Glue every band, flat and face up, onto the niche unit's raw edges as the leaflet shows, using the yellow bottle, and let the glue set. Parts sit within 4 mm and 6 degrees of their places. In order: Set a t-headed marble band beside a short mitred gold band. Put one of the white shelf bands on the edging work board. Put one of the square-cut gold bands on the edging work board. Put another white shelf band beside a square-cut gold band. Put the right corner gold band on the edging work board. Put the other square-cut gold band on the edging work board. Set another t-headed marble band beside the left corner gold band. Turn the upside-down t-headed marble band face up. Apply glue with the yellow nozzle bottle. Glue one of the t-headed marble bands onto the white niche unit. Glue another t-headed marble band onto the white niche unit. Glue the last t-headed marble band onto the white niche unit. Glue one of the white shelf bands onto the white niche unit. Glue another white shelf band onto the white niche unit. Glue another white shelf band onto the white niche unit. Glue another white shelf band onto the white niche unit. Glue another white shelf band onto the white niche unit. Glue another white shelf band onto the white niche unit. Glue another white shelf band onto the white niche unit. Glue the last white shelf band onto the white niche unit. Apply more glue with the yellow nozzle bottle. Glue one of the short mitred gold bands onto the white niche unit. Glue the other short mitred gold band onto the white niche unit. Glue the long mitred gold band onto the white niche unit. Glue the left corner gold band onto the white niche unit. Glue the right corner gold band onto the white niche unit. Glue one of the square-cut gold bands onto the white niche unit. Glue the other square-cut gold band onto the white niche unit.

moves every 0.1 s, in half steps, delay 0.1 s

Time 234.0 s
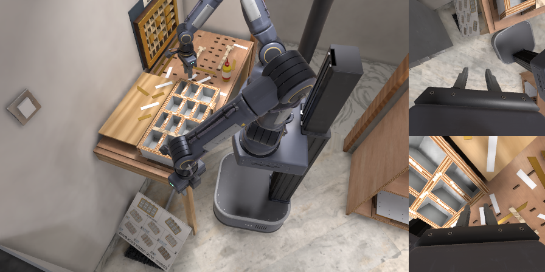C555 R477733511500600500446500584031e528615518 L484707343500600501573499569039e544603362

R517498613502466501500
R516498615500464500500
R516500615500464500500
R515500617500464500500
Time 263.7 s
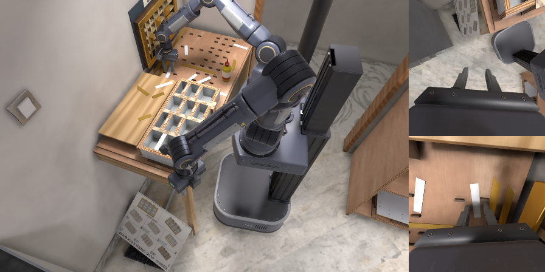C555 R447758541500600500402500521031e506647533 L484707343500600501573499569039e544603362

R500504500
hold
hold
R503500499500500500482
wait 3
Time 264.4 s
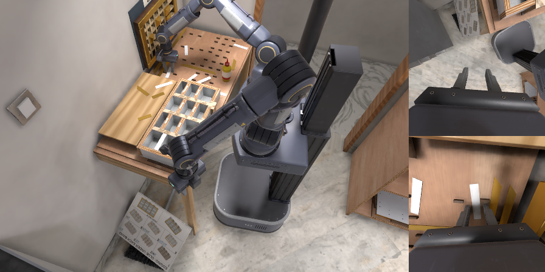C555 R447759541500600500402500521024e506649533 L484707343500600501573499569039e544603362

R500500500
hold
R500500500500500500494
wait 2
R500478500
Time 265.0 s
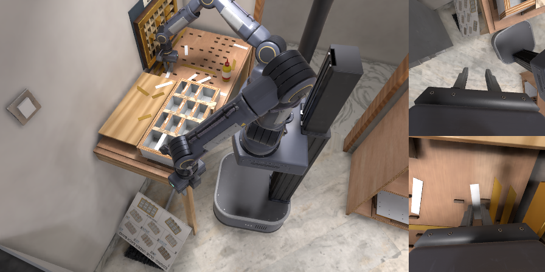C555 R447759541500600500402500521017e506649533 L484707343500600501573499569039e544603362

R501454498
R501424494
R504406486
R508404462500502500500
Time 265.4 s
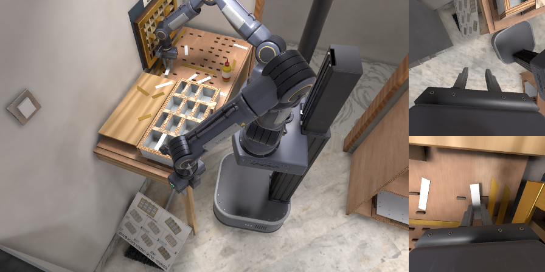C555 R447748540500600500402500521017e510640531 L484707343500600501573499569039e544603362

R513420433500504500500
R515446408500504500500
R517474394498504499500
R519492386498504499500
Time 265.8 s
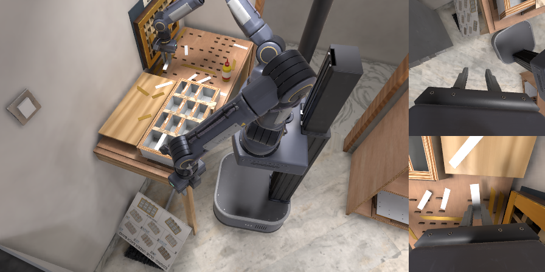C555 R449734528500600501403499523017e514631526 L484707343500600501573499569039e544603362

R517496385500504500500
R518498387500504500500
R518500383500504500500
R519500386
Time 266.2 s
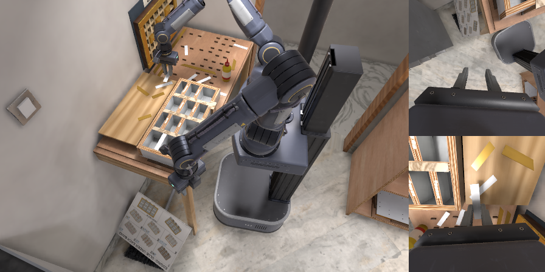C555 R452733504500600500404500526017e513626516 L484707343500600501573499569039e544603362

R518498387500504500500
R519498386498504499500
R518500387498504499500
R519500386500504500500
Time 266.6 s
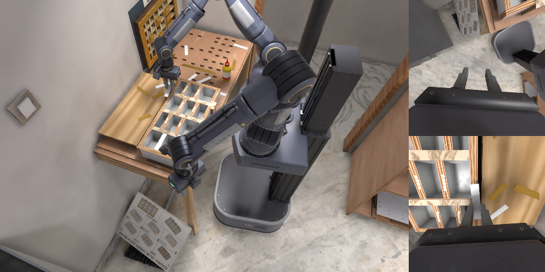C555 R455733479500600501404500529017e510624504 L484707343500600501573499569039e544603362

R518498387500504500500
R517498385e492502426
R517498385498504499500
R519498390500504500500
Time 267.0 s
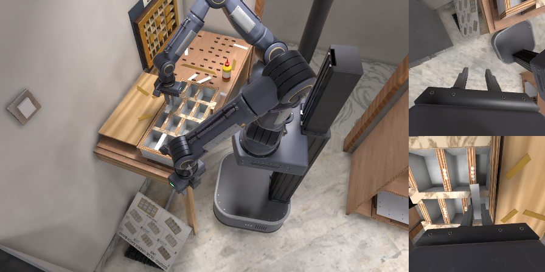C555 R458733455500600501405500532017e507624489 L484707343500600501573499569039e544603362

R519498390499504502500
R519500386499504502500
R518500387
R517506394500504500500
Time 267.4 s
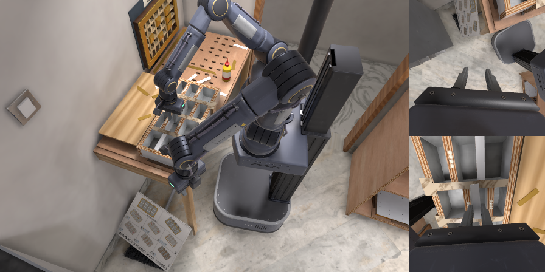C555 R462733431500600501406500535017e506626473 L484707342500600501573499569039e544603362

R516512402
R512520429498502499500
R509526456
R504518482
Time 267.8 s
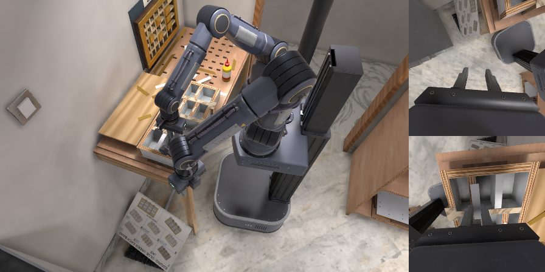C555 R465737409501600501407500537017e505633458 L484707342500600501573499569039e544603362

R504506495499500502500
hold
hold
R501498503
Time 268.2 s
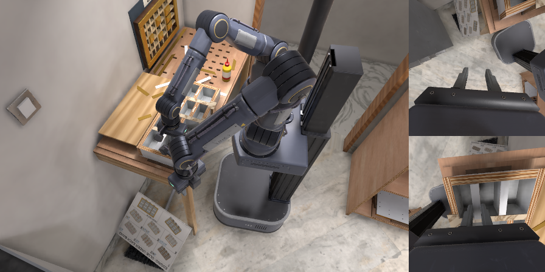C555 R465739408500600500407500537017e505634457 L484707343500600501573499569039e544603362

hold
R501498503
R502498505
hold
hold
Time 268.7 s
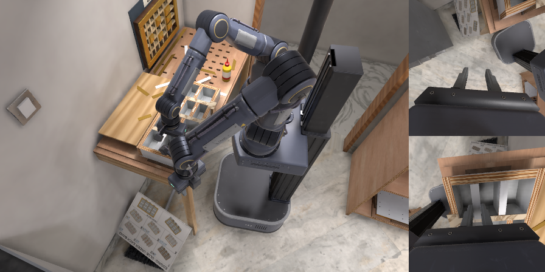C555 R465738408500600500407500537017e505634457 L484707342500600501573499569039e544603362

R502498501
hold
R502504501
R503512499500502500500
R502516501
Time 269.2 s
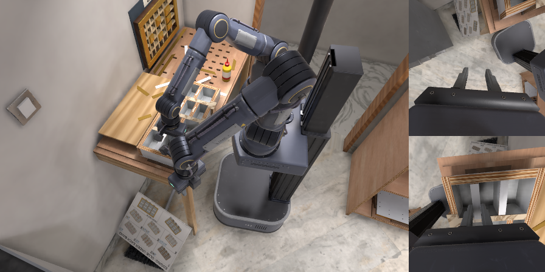C555 R465739408500600500407500537017e505634457 L484707343500600501573499569039e544603362

R502512501
R502506501500500500514
hold
hold
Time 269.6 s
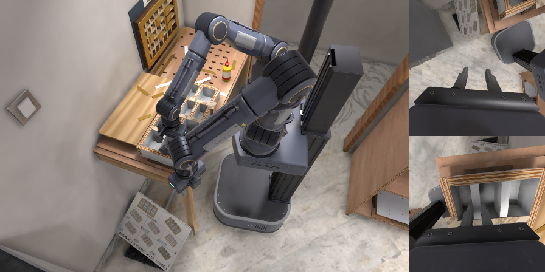C555 R465741408500600501407500537017e504635456 L484707343500600501573499569039e544603362

hold
hold
R501498503
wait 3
R503476512
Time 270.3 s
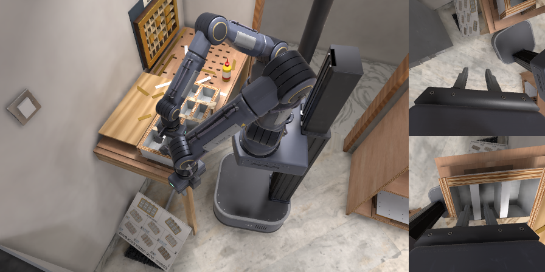C555 R465742408500600501407500537031e504636456 L484707342500600501573499569039e544603362

R504458530500498500500
R503456561500496500500
R503470589500492500500
R503482609500492500500
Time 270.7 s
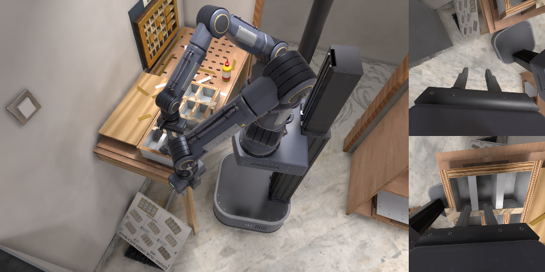C555 R465735417500600501407500536031e506628466 L484707342500600501573499569039e544603362

R504492612500492500500
R504496612500492500500
R504498612500492500500
R504500612500492500500
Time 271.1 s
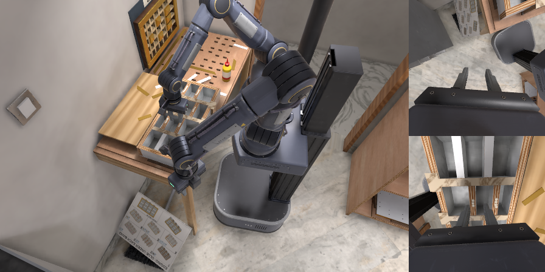C555 R465733437500600500405500530031e508623478 L484707343500600501573499569039e544603362

R504500612500492500500
R503498611500492500500
R504498614502492501500
R505498614502492501500
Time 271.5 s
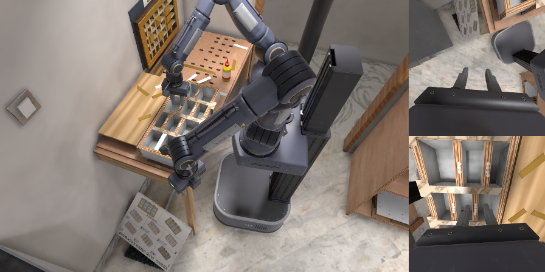C555 R466733464500600500403500524031e513620498 L484707342500600501573499569039e544603362

R505498610500492500500
R504498612500492500500
R504500612500492500500
R504498614500494500500
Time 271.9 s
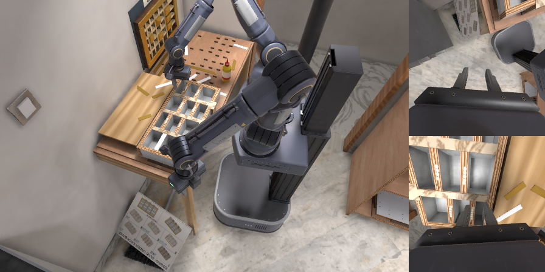C555 R467733487500600500402500518031e518619511 L484707343500600501573499569039e544603362

R503498611500494500500
R504498612502492501500
R504500612502492501500
R504498612500492500500
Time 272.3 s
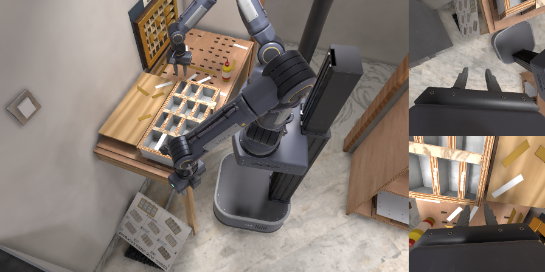C555 R467733508500600500401500513031e523620520 L484707343500600501573499569039e544603362

R503498611500492500500
R503498611502492501500
R504500612502492501500
R504500612500492500500
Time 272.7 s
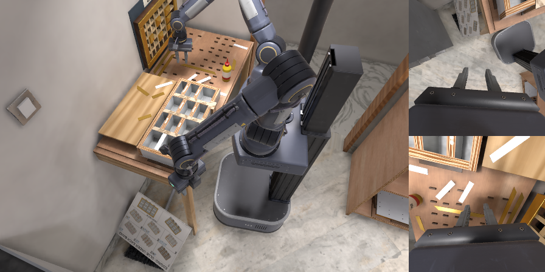C555 R468733534500600500400500507031e528624531 L484707343500600501573499569039e544603362

R504500614500492500500
R503498611500492500500
R503498609502492501500
R504504612502492501500
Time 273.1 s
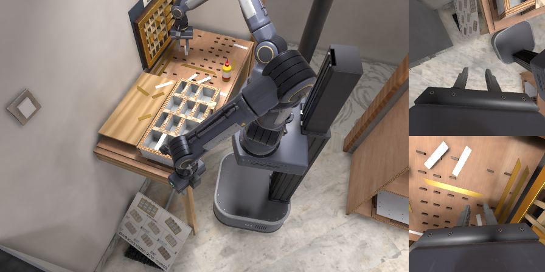C555 R468733558500600500400500501031e529630540 L484707343500600501573499569039e544603362

R505512605500492500500
R503534596500492500500
R501554575502494501500
R503560547502496501500
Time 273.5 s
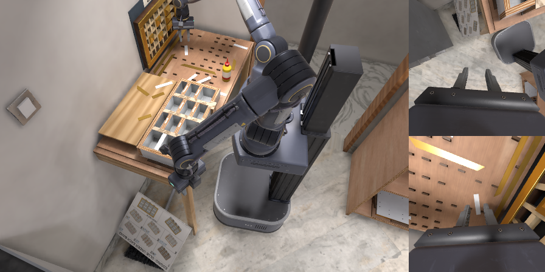C555 R469738580500600499400500495031e527641548 L484707343500600501573499569039e544603362

R503550519
R503530503
hold
hold
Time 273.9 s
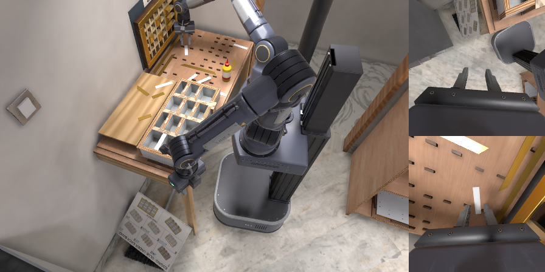C555 R469747584500600500400500494031e526646550 L484707343500600501573499569039e544603362

hold
R501498498500498500500
hold
R501510498500500500500
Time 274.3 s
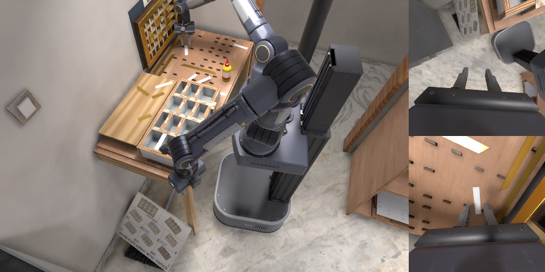C555 R469747584500600500400500493031e526646550 L484707343500600501573499569039e544603362

R500532496
R500548496500502500500
R499548497
R501534498
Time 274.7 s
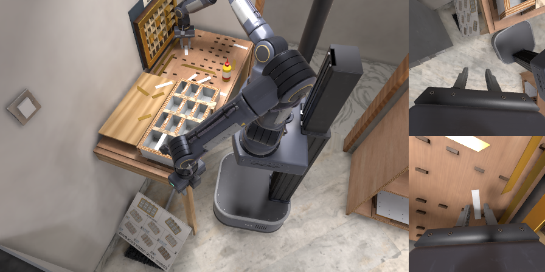C555 R469755584500600500400500494031e524650551 L484707343500600501573499569039e544603362

R503520499
R503510499
hold
hold
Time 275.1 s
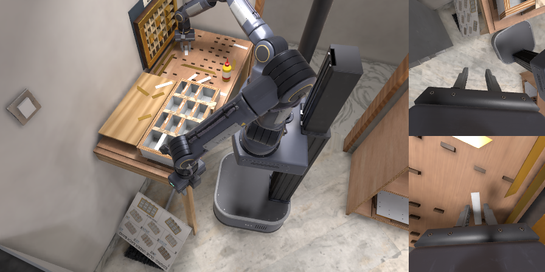C555 R469759584500600500400500494031e523653552 L484707343500600501573499569039e544603362

R500498500500500500482
hold
hold
hold
hold
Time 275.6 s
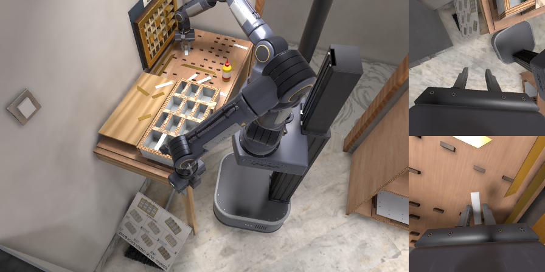C555 R469759584500600500400500494020e523653552 L484707343500600501573499569039e544603362

hold
hold
R501498498500500500494
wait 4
R502498496
R502498495
hold
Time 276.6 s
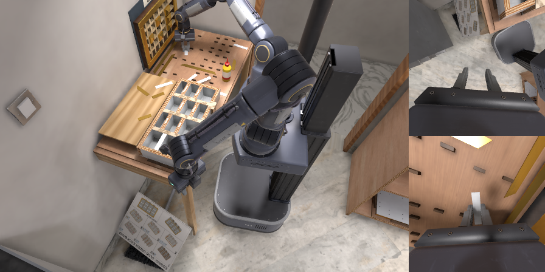C555 R469759583500600500400500494017e523653551 L484707343500600501573499569039e544603362

hold
hold
R500478500
R501452498
R501422494
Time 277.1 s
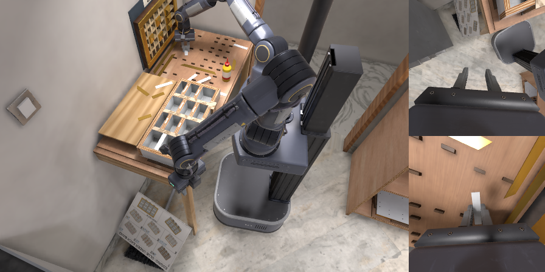C555 R469758583500600500400500494017e523652551 L484707343500600501573499569039e544603362

R500408485500502500500
R497408459500506500500
R495418429500510500500
R493446405500510500500
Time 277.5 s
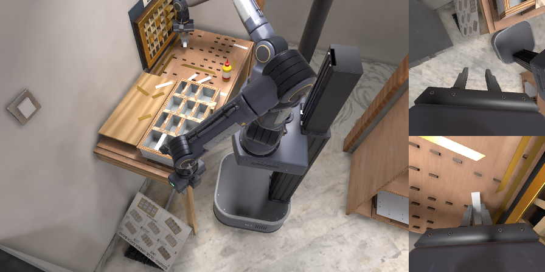C555 R468740579500600500400500496017e527641547 L484707343500600501573499569039e544603362

R491472393500510500500
R490492386498510499500
R489498383498510499500
R489500383500508500500
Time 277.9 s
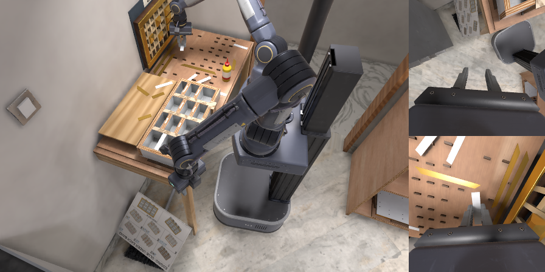C555 R466733555500600500400500504017e527628536 L484707343500600501573499569039e544603362

R489498383500508500500
R490498386500510500500
R490498381500510500500
R489500383500510500500
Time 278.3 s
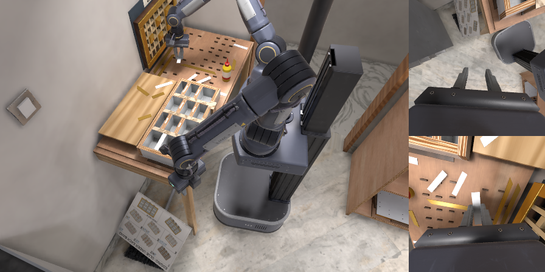C555 R463733531500600501401500511017e523624527 L484707343500600501573499569039e544603362

R489500383498510499500
R490498386498510499500
R489498383499510502500
R489498383499508502500
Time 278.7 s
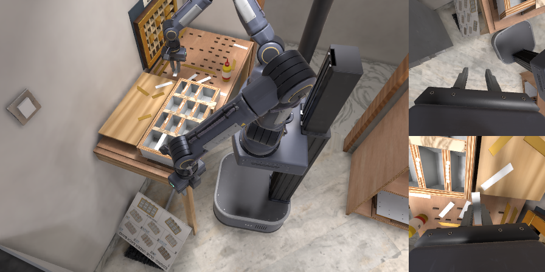C555 R461733509501600500402501518017e518623519 L484707343500600501573499569039e544603362

R490500386500508500500
R490498386498510499500
R490500386498510499500
R491500384500510500500
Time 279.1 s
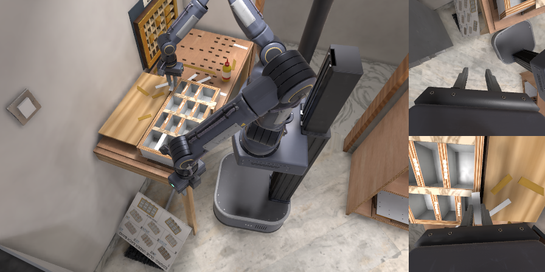C555 R457733482500600500403500525017e511623504 L484707343500600501573499569039e544603362

R490498386499510502500e475508425
R489498383499510502500
R489500388500508500500
R491506393500508500500
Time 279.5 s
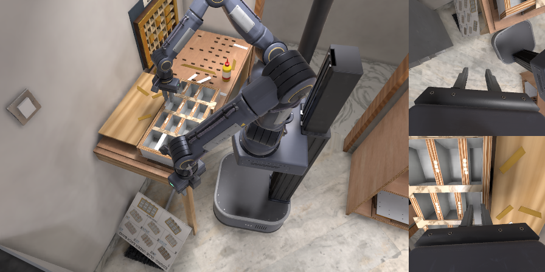C555 R455733457500600501405500532017e505626488 L484707343500600501573499569039e544603362

R492510402497508501500
R494520427497506501500
R496526454
R500520480
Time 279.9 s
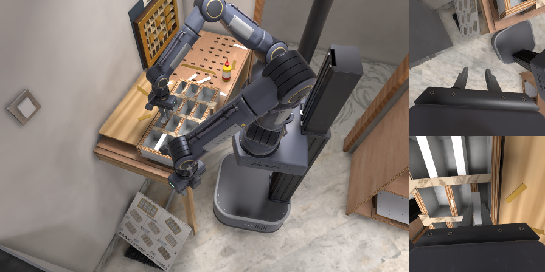C555 R453736440500600500407500536017e502630478 L484707342500600501573499569039e544603362

hold
hold
hold
hold
